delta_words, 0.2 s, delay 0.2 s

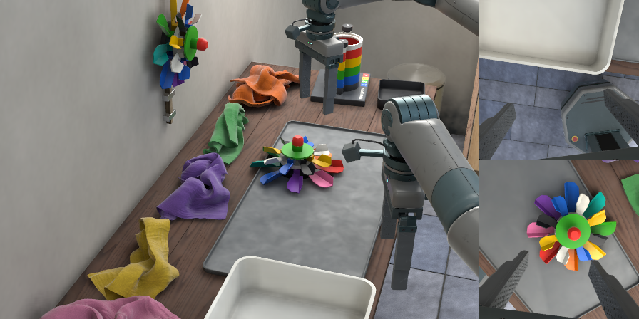R 183 844 1711, 0 100 0, -49 0 87, 88. L 259 820 1074, 0 100 0, 3 0 100, 128. Camera 1048, 0 51 86, 100 0 0

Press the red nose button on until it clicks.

R left 35 down 55 away 8 tipaway 0 close 40 L left 1
